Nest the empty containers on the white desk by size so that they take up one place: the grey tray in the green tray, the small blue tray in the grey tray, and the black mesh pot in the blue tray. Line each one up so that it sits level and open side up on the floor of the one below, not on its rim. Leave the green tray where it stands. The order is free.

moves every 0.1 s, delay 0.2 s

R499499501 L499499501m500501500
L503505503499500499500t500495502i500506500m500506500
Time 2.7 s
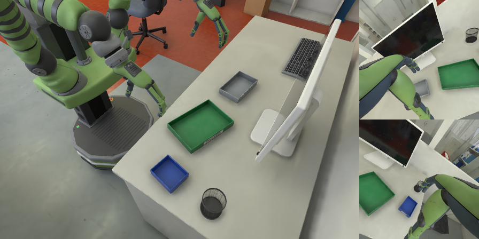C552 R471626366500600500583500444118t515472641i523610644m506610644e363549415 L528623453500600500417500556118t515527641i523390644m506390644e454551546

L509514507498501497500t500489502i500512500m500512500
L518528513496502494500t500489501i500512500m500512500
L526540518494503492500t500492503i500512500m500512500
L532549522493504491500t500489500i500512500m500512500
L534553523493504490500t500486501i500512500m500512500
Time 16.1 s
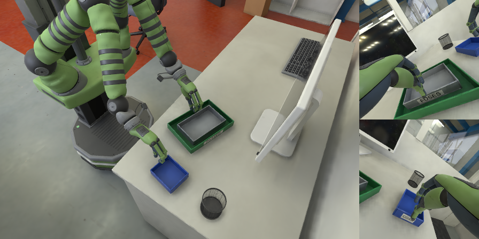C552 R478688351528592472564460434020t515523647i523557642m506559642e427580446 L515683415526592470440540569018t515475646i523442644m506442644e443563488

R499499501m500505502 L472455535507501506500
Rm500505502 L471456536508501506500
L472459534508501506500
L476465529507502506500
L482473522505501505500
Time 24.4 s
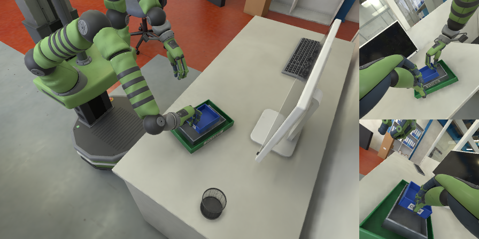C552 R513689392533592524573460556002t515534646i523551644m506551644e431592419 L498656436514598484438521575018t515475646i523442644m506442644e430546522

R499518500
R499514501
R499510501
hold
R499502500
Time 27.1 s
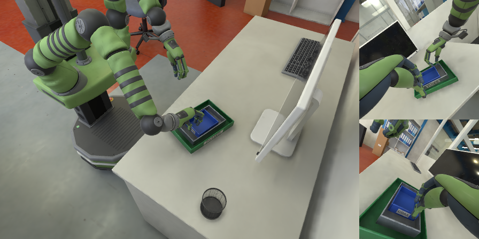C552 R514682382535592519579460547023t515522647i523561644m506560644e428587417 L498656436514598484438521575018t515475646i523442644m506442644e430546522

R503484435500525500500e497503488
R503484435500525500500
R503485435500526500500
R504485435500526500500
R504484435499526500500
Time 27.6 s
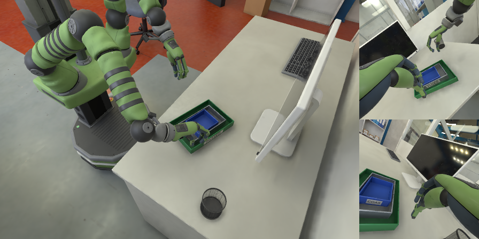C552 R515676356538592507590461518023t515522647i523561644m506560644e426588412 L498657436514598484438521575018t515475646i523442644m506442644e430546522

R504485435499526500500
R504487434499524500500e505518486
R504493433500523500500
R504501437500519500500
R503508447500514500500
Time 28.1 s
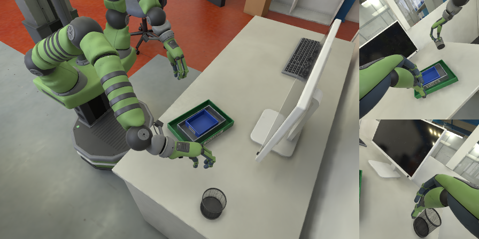C552 R517670328538592494591462486023t515522647i523561644m506560644e427593406 L498656436514598484438521575018t515475646i523442644m506442644e430546522

R502510463
R501507479499504500500
hold
hold
hold
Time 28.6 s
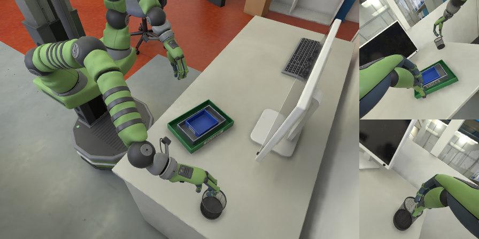C552 R518673310536593488588462471023t515522647i523561644m506560644e428602398 L498656436514598484438521575018t515475646i523442644m506442644e430546522

hold
R500507502
R499515502500500499500
R499523502
R499525501
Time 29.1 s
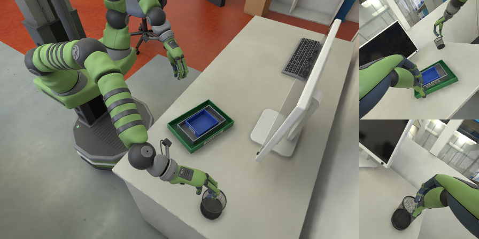C552 R518675310536593488588462471023t515522647i523561644m506560644e428603398 L498656436514598484438521576018t515475646i523442644m506442644e430546522

R499522500
R499518500
R499511501
hold
hold
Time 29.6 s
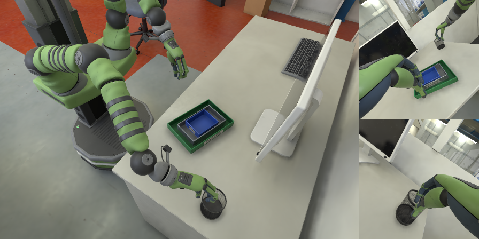C552 R518684310537592488588461471023t515522647i523561644m506560644e429607396 L498656436514598484438521576018t515475646i523442644m506442644e430546522

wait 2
Rt500504499i500496500m500495500
hold
Rt500505500i500496500m500495500
Rt500505500i500495500m500495500
Rt500505500m500495500
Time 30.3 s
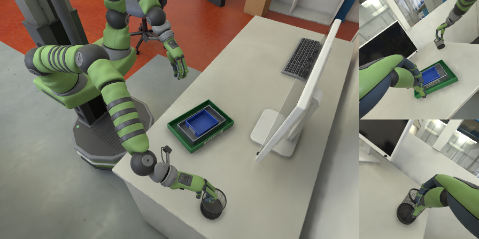C552 R518684310537592488588461471015t515527646i523557644m506556644e429607397 L498656436514598484438521575018t515475646i523442644m506442644e430546522

Ri500495500m500495500
Rt500504499i500495500m500495500
Ri500495500m500500499
Rt499500500i500499500m500499499
Rt500503500i499498498m500498499
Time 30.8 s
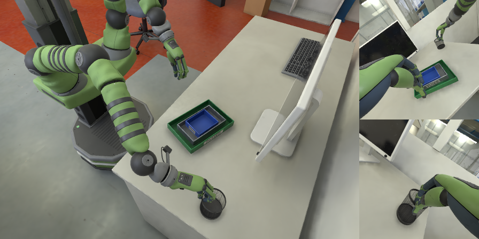C552 R518684310537592488588461471004t515531646i523550644m506549644e429607397 L498656436514598484438521575018t515475646i523442644m506442644e430546522

Rt500507500i499496498m500496499
Rt501510500i499495498
Rm500496498
Ri499495498m500495498
Rt501509499
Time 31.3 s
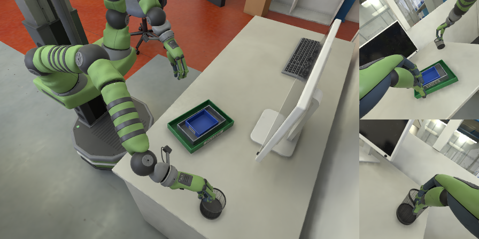C552 R518684310536592488588462471002t515533646i523549644m506550644e429607397 L498656436514598484438521576018t515475646i523442644m506442644e430546522

hold
hold
hold
R499493500
R499486501e501497503
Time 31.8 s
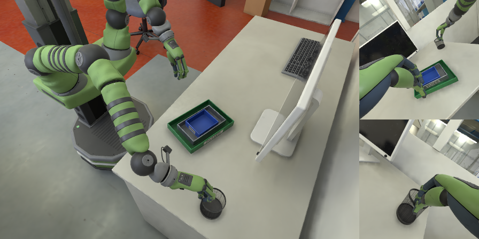C552 R518684310536592488588462471002t515532646i523549644m506549644e429607397 L498656436514598484438521576018t515475646i523442644m506442644e430546522

R499473505500499500500
R500465512500497500500
R499464528500492500500
R498470545500486500500
R498480559500482500500
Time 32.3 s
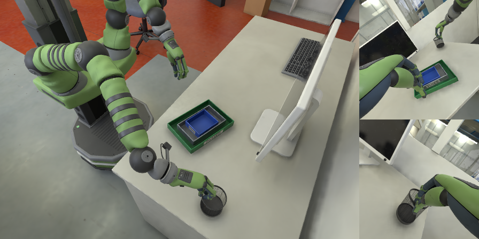C552 R518677312536592489588462473002t515532646i523549644m506549644e428601399 L498656436514598484438521576018t515475646i523442644m506442644e430546522

R498488565500480500500e496474524
R498493568500479500500
R498494569500479500500
R498494569501479500500
R498495569501479501500
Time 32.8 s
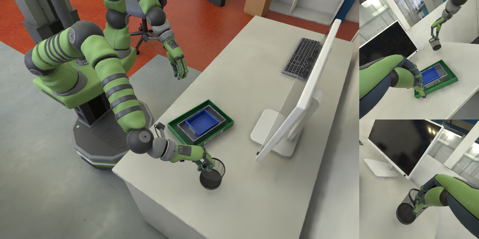C552 R518670336538592497592462495002t515533646i523549644m506549644e426590409 L498657436514598484438521576018t515475646i523442644m506442644e430546522

R498495569501479501500e498486521
R498495569500479501500e499488522
R498495569500479500500e499489522
R498496568500479500500
R498498568500480500500
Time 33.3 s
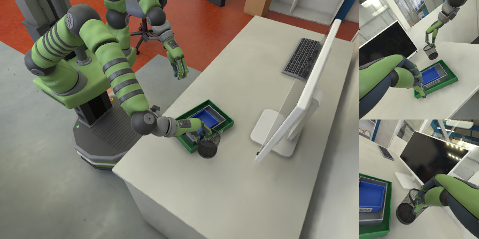C552 R518668364537593508590462522002t515533646i523549644m506549644e424583418 L498657436514598484438521576018t515475646i523442644m506442644e430546522

R498501567500483500500
R498502559501487500500
R498503548501491500500
R499502531501494500500
R499501516500497500500
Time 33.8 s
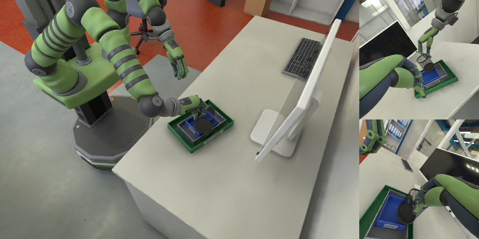C552 R517669390534593517582462543002t515533646i523549644m506549644e423578426 L498656436514598484438521575018t515475646i523442644m506442644e430546522

hold
hold
hold
hold
R500502502498500500500
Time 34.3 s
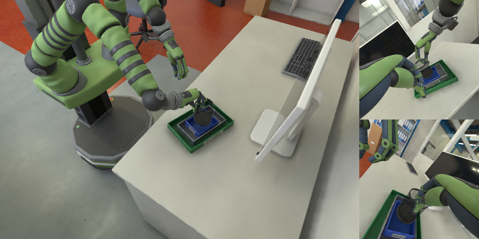C552 R517669396533593518581462546002t515533646i523549644m506549644e423578428 L498656436514598484438521575018t515475646i523442644m506442644e430546522

R500506503497500500500e505503508
R500513503496500500500
R499519502
R499523501
R499523500
